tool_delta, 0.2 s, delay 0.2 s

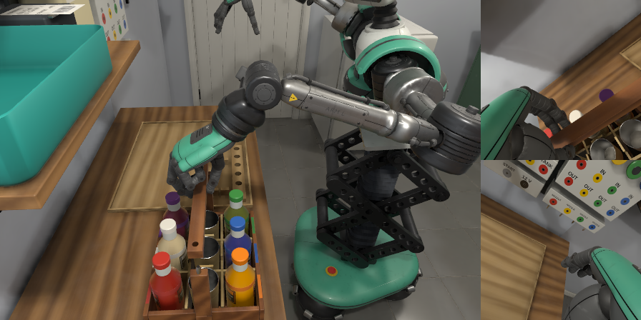R -10 270 1046, 0 100 0, -99 0 17, 96, tips 15 -12 123, 21 106 124, 4 106 125, -13 107 122, -28 104 102. L -73 382 450, 1 100 0, 100 -1 4, 17, tips 15 -30 124, 23 -63 125, 6 -63 125, -10 -42 56, -22 -41 51. Base. Camera 641, 0 58 81, 100 0 0

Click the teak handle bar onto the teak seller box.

R500500500 L500500522501500500485t501487496i499507498m500506497r500500500l500500500 B500500500
